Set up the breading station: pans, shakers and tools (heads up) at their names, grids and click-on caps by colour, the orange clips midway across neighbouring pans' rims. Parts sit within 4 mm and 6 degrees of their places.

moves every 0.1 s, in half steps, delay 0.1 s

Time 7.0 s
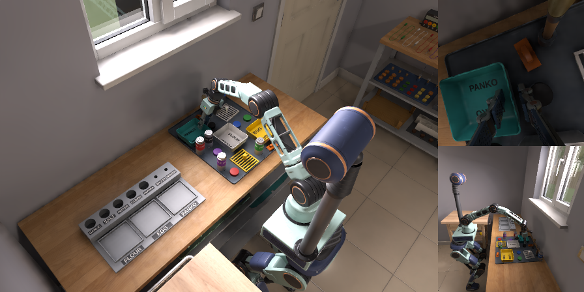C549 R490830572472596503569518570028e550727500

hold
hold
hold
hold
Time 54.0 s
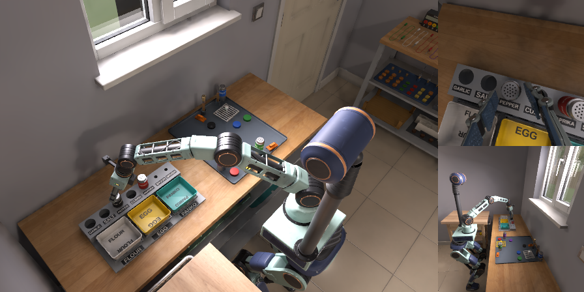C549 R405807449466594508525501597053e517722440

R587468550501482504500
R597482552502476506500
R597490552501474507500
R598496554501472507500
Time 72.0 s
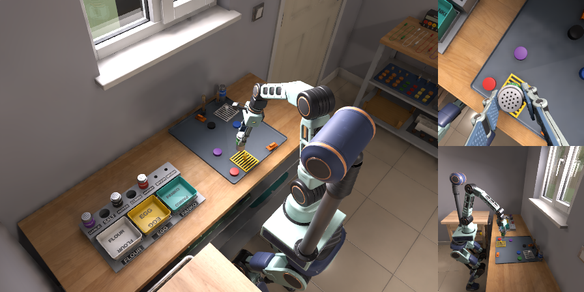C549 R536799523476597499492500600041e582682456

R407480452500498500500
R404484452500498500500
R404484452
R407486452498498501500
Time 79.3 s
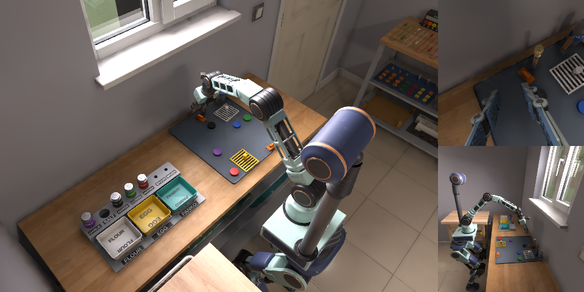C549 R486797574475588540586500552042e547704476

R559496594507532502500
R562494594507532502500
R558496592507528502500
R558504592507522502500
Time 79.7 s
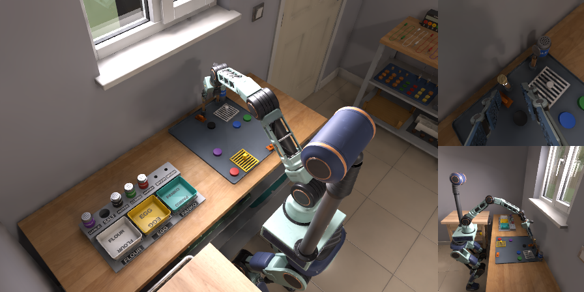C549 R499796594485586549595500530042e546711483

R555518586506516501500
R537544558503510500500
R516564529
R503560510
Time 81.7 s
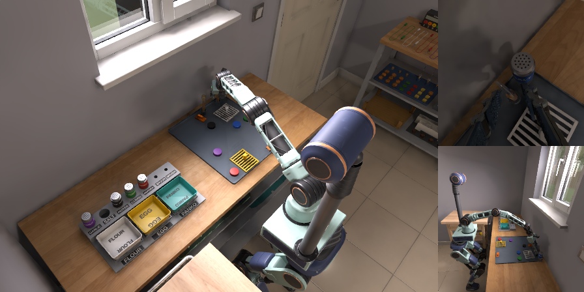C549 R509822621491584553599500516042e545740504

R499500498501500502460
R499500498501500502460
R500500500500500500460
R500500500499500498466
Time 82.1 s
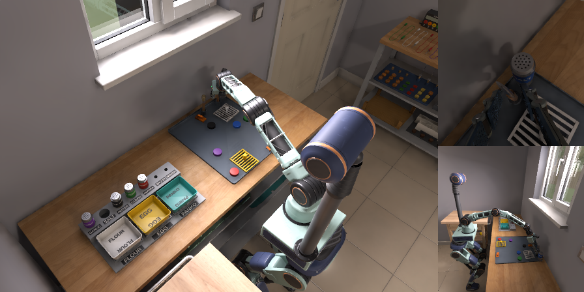C549 R508822620490584553599501516034e545739504

hold
hold
hold
hold
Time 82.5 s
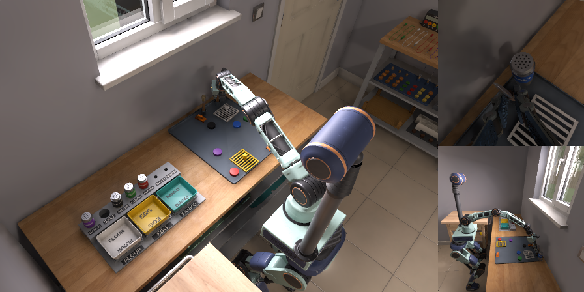C549 R508822620491584553599500516012e545740504

hold
hold
R500484500
R500466500
R502444499
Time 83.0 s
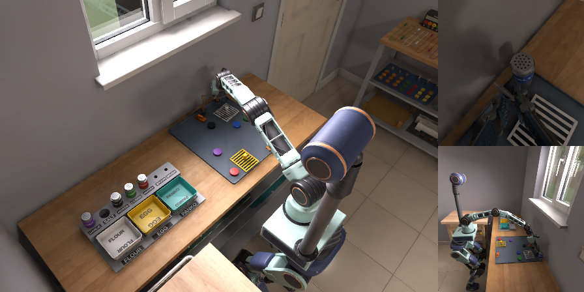C549 R508821621491584553599500516012e545739504

R499432496
R488424476500498500500
R476428452500496500500
R463442427500490500500
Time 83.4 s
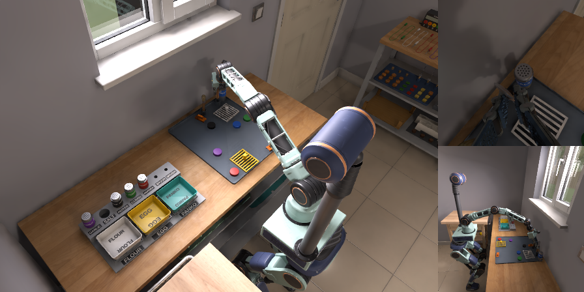C549 R508808619490584553599500517012e546732501

R455462413499482498500
R451476406499474498500
R449478403499468498500
R449480400497464500500e518440446
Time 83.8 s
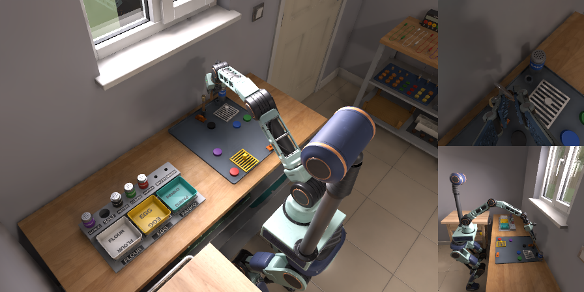C549 R498798601484584552596500529012e545715487

R447480401497464500500
R447480401497466500500
R447480401500466500500
R450480401500464500500
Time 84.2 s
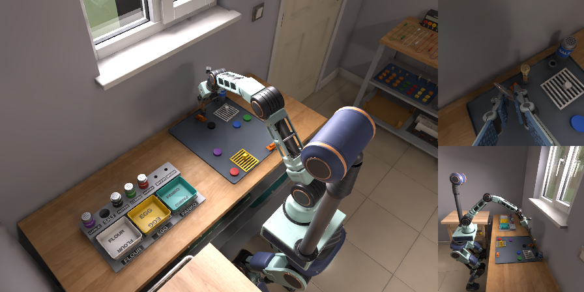C549 R489794582473584547586500550012e549703476

R450480401497464500500
R450478401497466500500
R447480401497466500500
R449480403499466498500
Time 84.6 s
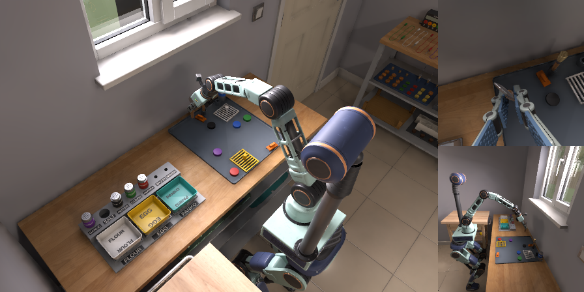C549 R478789561462584538571500571012e555695469

R450480404500464500500
R450478401498464501500
R451478403498466501500
R450478404497466500500
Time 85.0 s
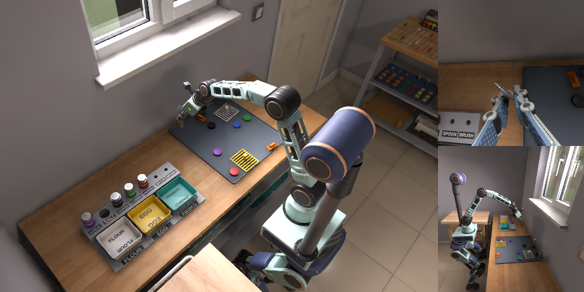C549 R465784537453584526547499588012e559692464

R450478401499464498500
R450478401500464500500
R450480401498466501500
R450482401498466501500
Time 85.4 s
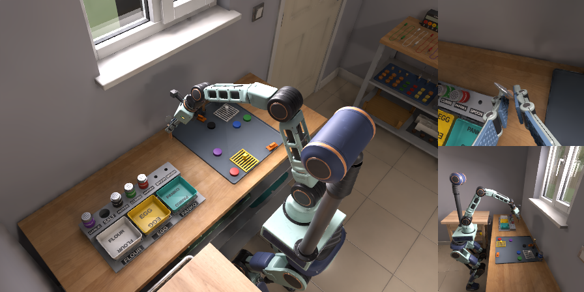C549 R454780515448585513523499597012e560690461

R450490404498466501500
R456520415498466501500
R462554425500468500500
R472586448498476501500
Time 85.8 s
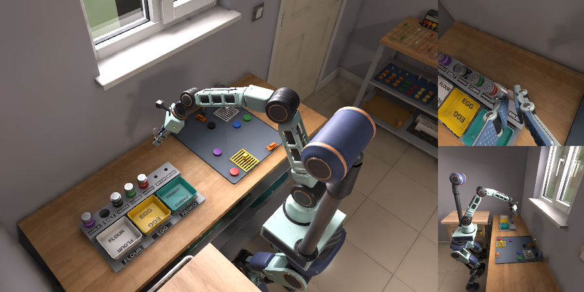C549 R444779495447585499498500600012e557691460

R482598468498484501500
R492598484
R496584493500498500500
R500564497
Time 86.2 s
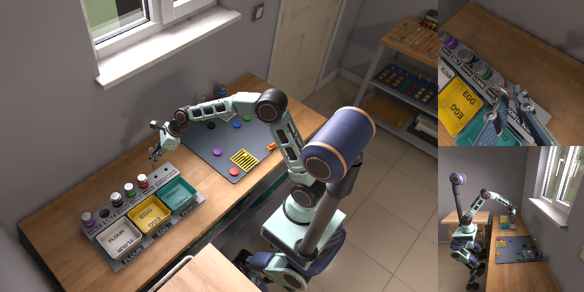C549 R439796487447585491484500599012e550697466

R500544500
R500520500
hold
hold
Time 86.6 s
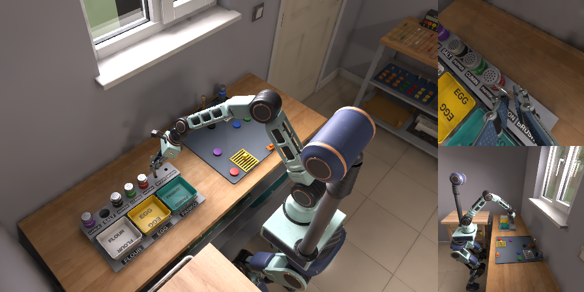C549 R439809486447585491484500599012e546701470

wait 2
R500508503499500498500
R501516504497500497500
R501522504
R501524502
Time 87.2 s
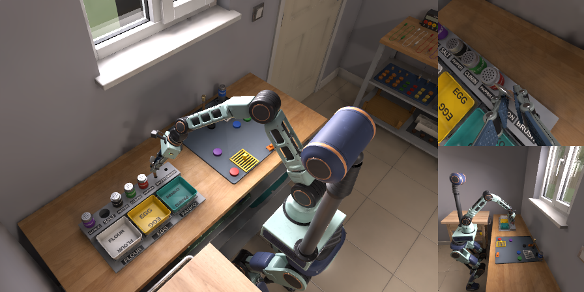C549 R439810486448585491484501599012e546702470

R500532500
R500536500
R500534500
R500526500
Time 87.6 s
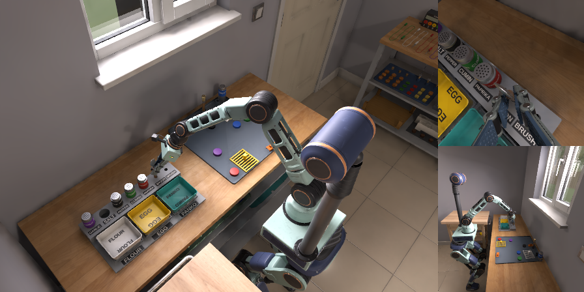C549 R439817487449585490484502599012e543705473

R500514500
R500506500500500500528
hold
hold
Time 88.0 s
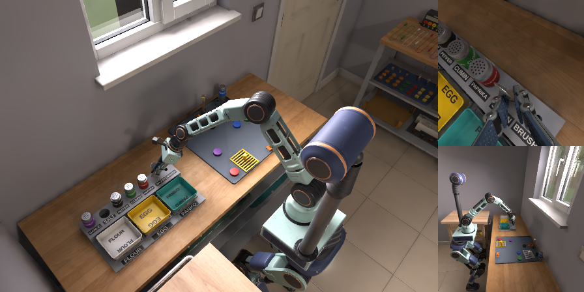C549 R439821487449585490484502599013e542707474

hold
hold
hold
hold
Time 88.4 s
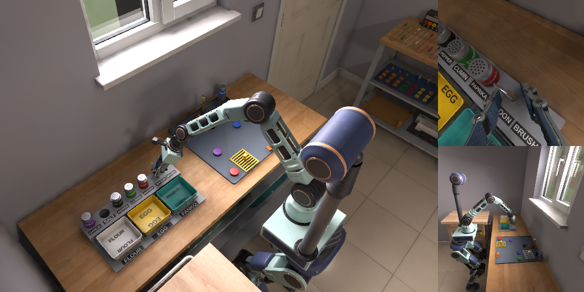C549 R439821487449585490484502599040e542707474

hold
hold
hold
R508486501
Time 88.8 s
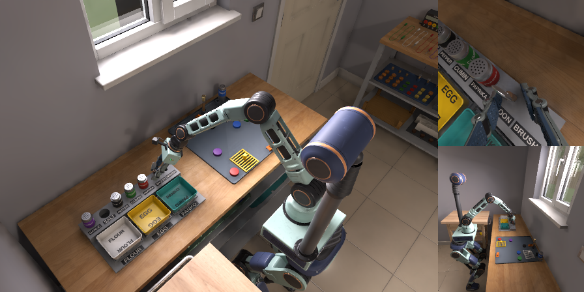C549 R439821487449585490484502599040e542707474

R518472503
R528456506
R532444507
R526430507
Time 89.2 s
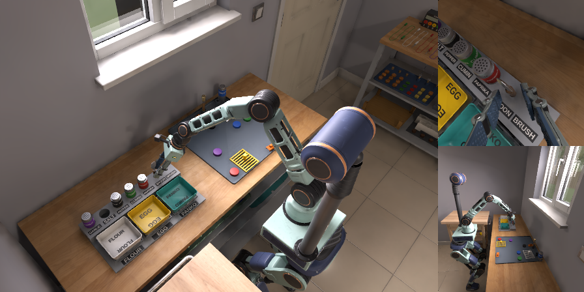C549 R442817487448585491484501599040e547703473

R520420512500500500500
R518412529500502500500
R524414548500504500500
R530428568500508500500
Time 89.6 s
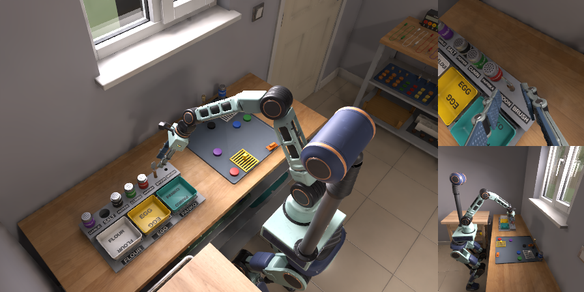C549 R448798491448585491485501599040e556695468

R537446583500514500500
R543464594500522503500e524490498
R546478597500524503500
R546492597501524502500
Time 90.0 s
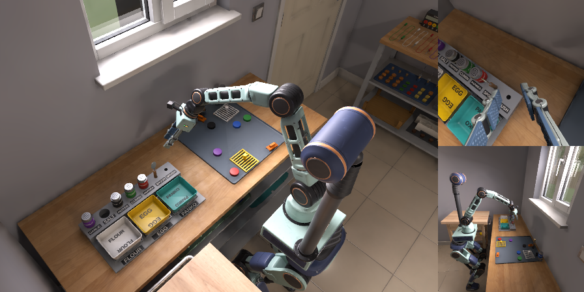C549 R456786508447584497496501600040e562692467

R546498600501526502520
R546506600500526503500
R547510598503526503500
R547512601503526503500
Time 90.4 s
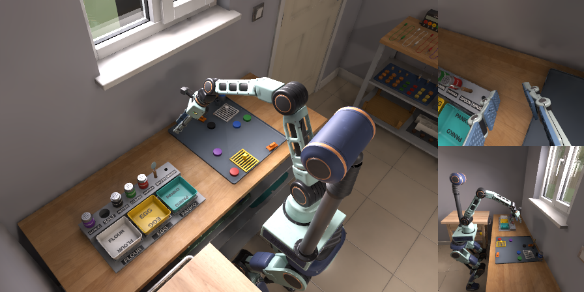C549 R466785529446584507514501599054e566692471

R544512598501526502500
R547514601501526502500
R547512598503524503500
R548512600503526503500
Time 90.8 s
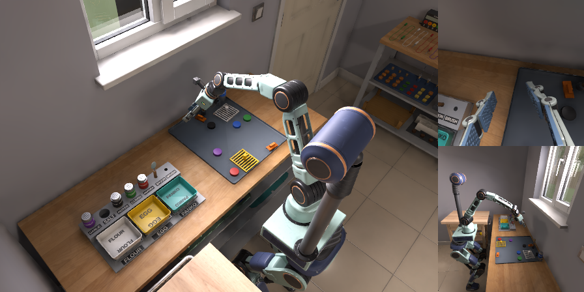C549 R476787551447583518533501594060e567695477

R547512598503526503500
R547512598501526502500
R547510598503526500500
R548510600504526502500
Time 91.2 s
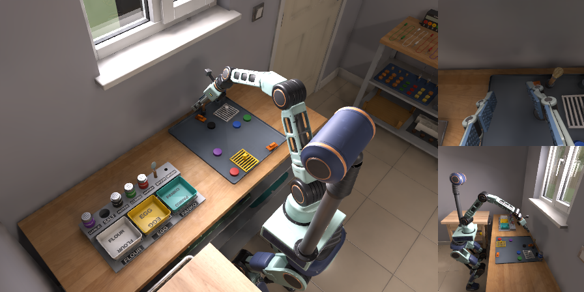C549 R487790573449581529550501587060e567699484

R547512598504524502500
R547512601503526503500
R547512601503526503500
R547514598504526502500
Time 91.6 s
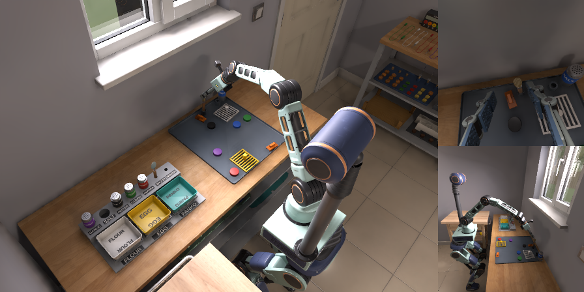C549 R496792592454580538564500577060e566707492

R547516598504526502500
R546520597504524502500
R545524595504522502500
R541530585503516500500
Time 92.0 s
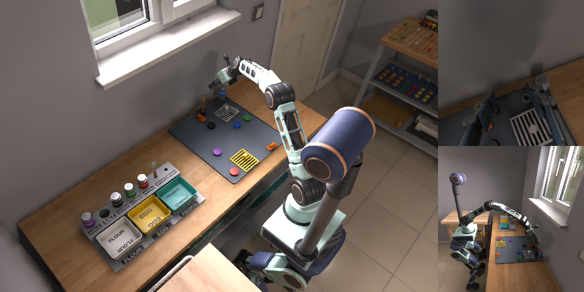C549 R508796616462579548578500562060e564718502

R533534571503508500500
R522534549503504500500
R510528525
R502514509
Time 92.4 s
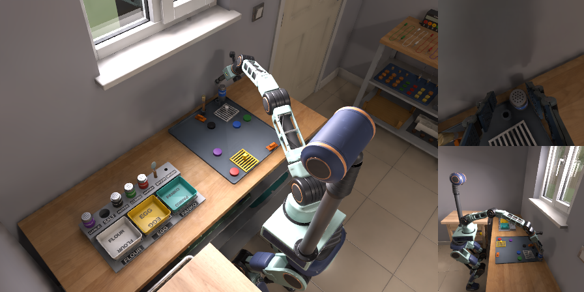C549 R515803631465579551583500556060e564734512

hold
R499500498
hold
R500502500
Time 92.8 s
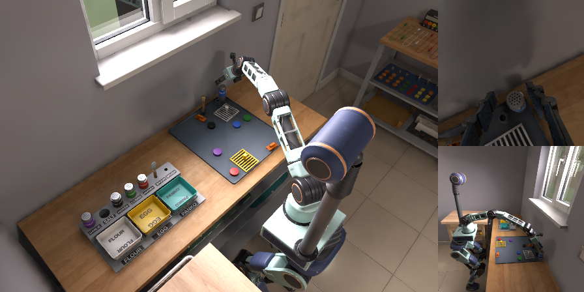C549 R515805632466578552583499556060e565735512

R500512500
R501524502
R501540502498500501500
R500550503
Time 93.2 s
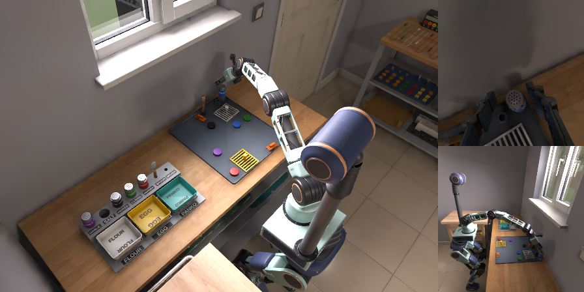C549 R515808632466578552583499556060e565736513

R498554501
R500550500
R500536500
R500522500
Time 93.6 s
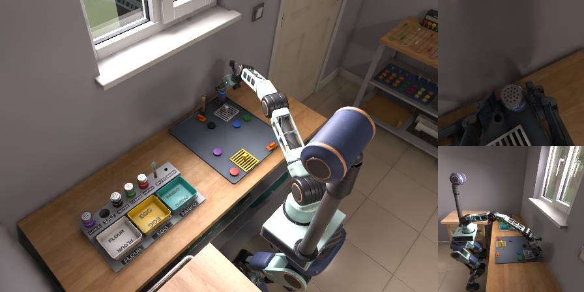C549 R515817632465578552583500556060e565741515

R500510500
hold
hold
R500500500500500500460
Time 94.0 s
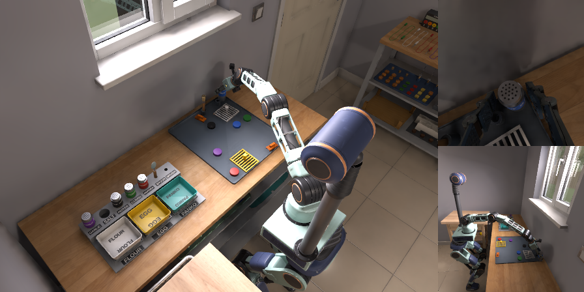C549 R515822632465578552583500556060e565743515

R500500500500500500460
R500500500500500500460
R500500500500500500460
R500500500500500500490
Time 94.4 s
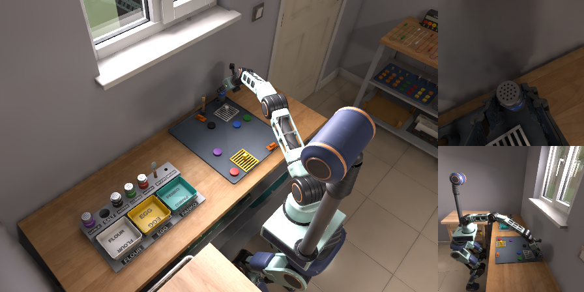C549 R515822632465578552583500556042e565743515

R500500500500500500490
R500500500500500500490
hold
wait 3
R511494488
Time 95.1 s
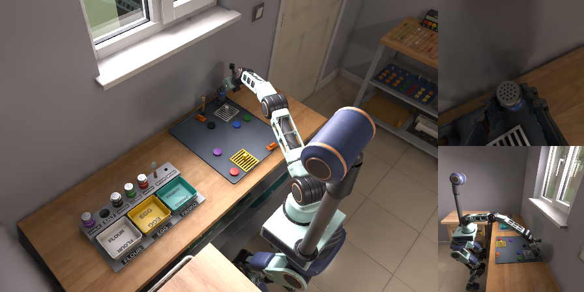C549 R515822632465578552583500556041e565743515

R518484478
R516456479
R507432484
R498412481
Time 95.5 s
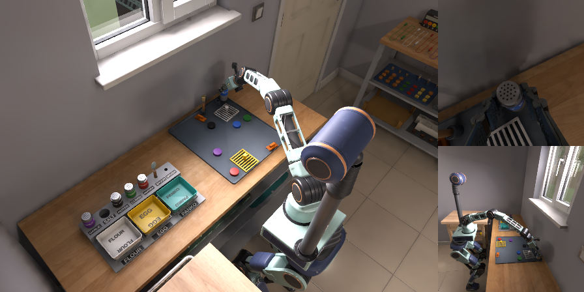C549 R518815629465578552583500556041e567734513

R487402475
R473402460499496498500e483440457
R463410445499492498500
R454428432500488500500
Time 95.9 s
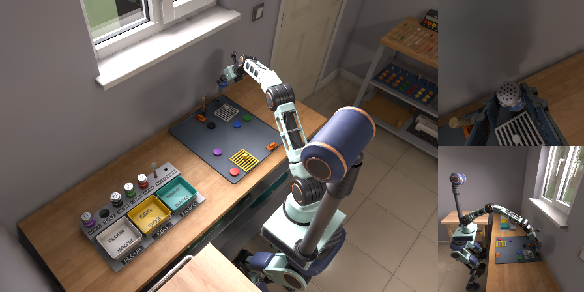C549 R514795622464578551582500557041e565722505

R449440423500484500500
R444456416500480500500
R441468412499478498500
R437480407497476500500
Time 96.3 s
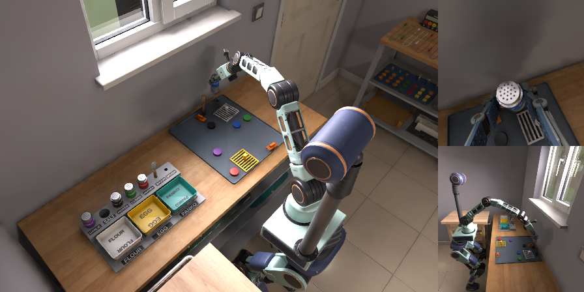C549 R503783605458578547574500567041e565708494

R437488407497476500500
R438494409500476500500
R437496407500474500500
R437498404498474501500
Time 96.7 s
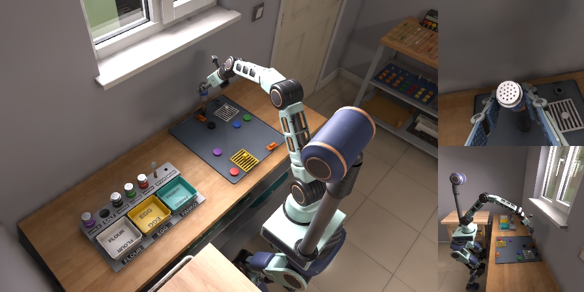C549 R489781585451578539561499579041e566701485

R437498404498476501500
R438498406500476500500
R438498409500476500500
R437498407500476500500
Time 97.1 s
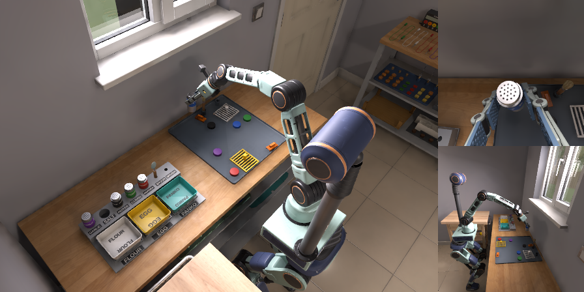C549 R477780566445578530548500588041e566696479

R440498407499476498500
R438500406499476498500
R437498404498474501500
R440498407498476501500
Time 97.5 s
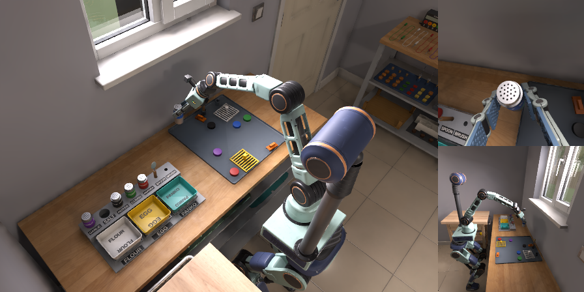C549 R463780546441579519531500595041e564694474

R437498404498476501500
R437500404500476500500
R438498406500476500500
R438498406500476500500
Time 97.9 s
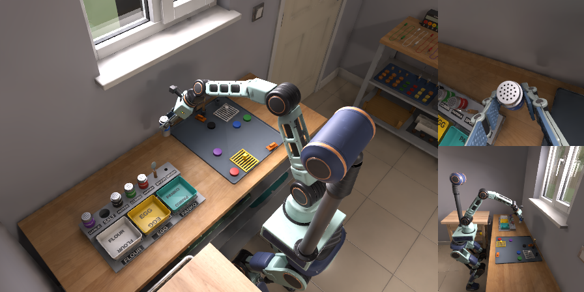C549 R448780523438579507511500599041e560694471

R438498406500476500500
R438498409498476501500e466510487
R438498406498476501500e463514486
R438496406501476502500
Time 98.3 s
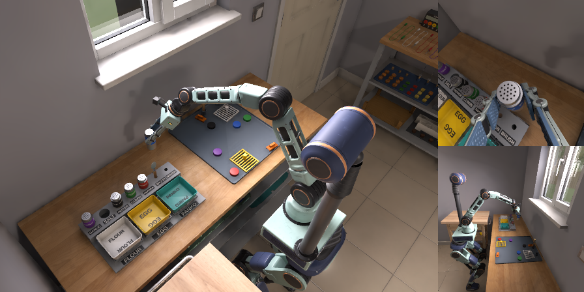C549 R434780502438579496493500600041e554696469

R440496407501476502500
R438496406498476501500
R438498409498476501500
R438500409501476502500
